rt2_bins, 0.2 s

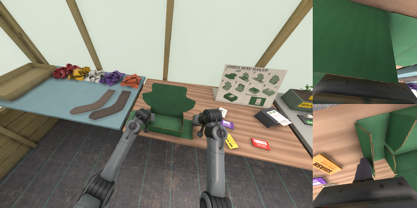R 639 -229 59, 36 7 -93, 16 98 14, 0. L 709 81 24, 58 -9 -81, 14 99 -1, 7. Base. Camera 241 5 672, 68 4 -73, 6 -100 0

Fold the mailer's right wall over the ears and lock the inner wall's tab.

0 130 127 117 118 130 128 254 128 128 128 128 128 128 254 128 128 128
